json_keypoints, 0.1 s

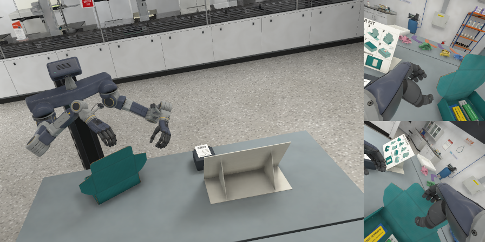R 585 -4 1122, 23 2 -97, 91 34 22, 57, tips 15 11 125, 21 82 126, 4 83 125, -13 83 122, -27 86 110. L 607 229 1013, 6 -79 -61, -100 -5 -3, 50, tips 15 -14 124, 21 -79 126, 4 -80 125, -13 -80 122, -27 -82 109. Base. Camera 1915 -316 1932, -76 43 -50, 55 82 -14
{"right": {"points": [557.6, -6.0, 1239.1, 550.1, -17.0, 1113.8, 620.3, 9.4, 1130.9], "thumb": [15.3, 10.5, 124.6], "index": [20.9, 82.3, 125.6], "middle": [3.9, 82.6, 125.3], "ring": [-12.8, 83.1, 121.7], "little": [-27.4, 85.6, 109.5]}, "left": {"points": [599.8, 323.8, 1086.5, 572.3, 227.1, 1012.2, 642.1, 230.8, 1014.5], "thumb": [15.2, -14.4, 124.5], "index": [20.8, -78.9, 125.5], "middle": [4.0, -79.6, 125.3], "ring": [-12.6, -80.2, 121.8], "little": [-27.2, -82.4, 109.5]}, "base": [0.0, 0.0, 0.000]}

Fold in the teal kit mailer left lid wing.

{"right": {"points": [582.7, 12.6, 1262.3, 574.3, 7.3, 1136.6, 648.2, 19.3, 1154.8], "thumb": [15.4, 10.6, 124.6], "index": [20.9, 82.5, 125.6], "middle": [4.0, 82.5, 125.3], "ring": [-12.8, 83.3, 121.7], "little": [-27.3, 85.5, 109.5]}, "left": {"points": [612.2, 327.8, 1075.3, 591.6, 221.9, 1012.2, 660.9, 233.5, 1009.2], "thumb": [15.3, -14.1, 124.5], "index": [21.6, -79.2, 125.5], "middle": [4.0, -80.3, 125.3], "ring": [-12.6, -80.4, 121.7], "little": [-27.2, -82.0, 109.4]}, "base": [-0.2, 0.0, 0.000]}
